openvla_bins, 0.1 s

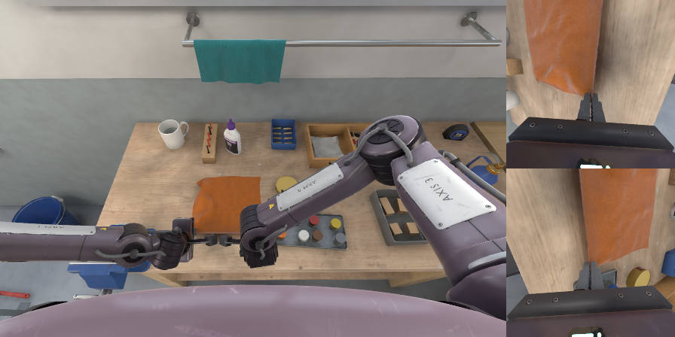R 15 203 718, 0 9 100, 1 -100 9, 2. L -191 201 717, 0 9 100, 0 100 -9, 2. Base. Head 0 56. Camera 738, 0 -56 -83

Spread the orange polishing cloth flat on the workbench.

128 133 126 127 128 128 0 128 133 126 128 127 128 0 128 128 128 128 128
